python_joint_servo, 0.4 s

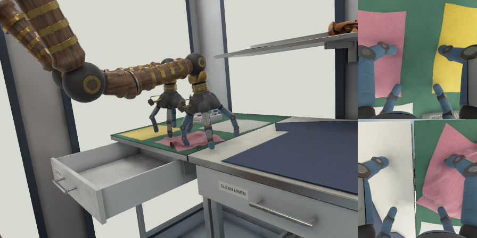R joints -29 20 29 82 -14 -94 -46, 695 -188 829, 8 -8 -99, 71 71 0, 170, tips 0 -95 179, 94 -1 179, 0 95 179, -95 0 179. L joints -17 28 1 67 -6 -96 -30, 721 85 832, 0 10 -99, -71 70 7, 129, tips 0 75 179, 74 0 179, 0 -74 179, -74 0 179. Torso joints 519. Base. Camera 1 -883 1083, 61 77 -17, 77 -63 -11
right.servo_j([-0.500, 0.345, 0.503, 1.425, -0.250, -1.639, -0.796])
right.gripper.move(0.170)
right.move_thumb(0.000, -0.095, 0.179)
right.move_index(0.094, -0.001, 0.179)
right.move_middle(0.000, 0.095, 0.179)
right.move_ring(-0.095, 0.000, 0.179)
left.servo_j([-0.294, 0.490, 0.017, 1.167, -0.110, -1.678, -0.517])
left.gripper.move(0.129)
left.move_thumb(0.000, 0.075, 0.179)
left.move_index(0.074, 0.000, 0.179)
left.move_middle(0.000, -0.074, 0.179)
left.move_ring(-0.074, 0.000, 0.179)
torso.move(0.519)
base.move(0.000, 0.000, 0.000)

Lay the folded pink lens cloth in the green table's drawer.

right.servo_j([-0.529, 0.351, 0.538, 1.449, -0.266, -1.659, -0.809])
right.move_index(0.094, 0.000, 0.179)
right.move_middle(0.000, 0.094, 0.179)
left.servo_j([-0.294, 0.490, 0.017, 1.168, -0.110, -1.679, -0.517])
left.gripper.move(0.130)
left.move_index(0.075, 0.000, 0.179)
left.move_middle(0.000, -0.075, 0.179)
left.move_ring(-0.075, 0.000, 0.179)
